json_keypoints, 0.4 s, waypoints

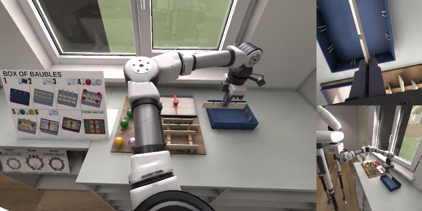R 762 -138 125, 0 0 -100, -97 -25 0, 2. Base. Head 16 45. Camera 248 22 560, 68 20 -71, 28 -96 0
{"arm": {"points": [762.1, -138.3, 244.6, 772.9, -135.6, 124.6, 751.2, -141.1, 124.6]}, "base": [0.0, 0.0, 0.000], "head": [0.280, 0.785]}

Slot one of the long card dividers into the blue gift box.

{"arm": {"points": [821.0, -191.2, 233.5, 833.0, -188.0, 113.5, 809.6, -193.8, 113.4]}, "base": [-0.1, 0.0, 0.000]}
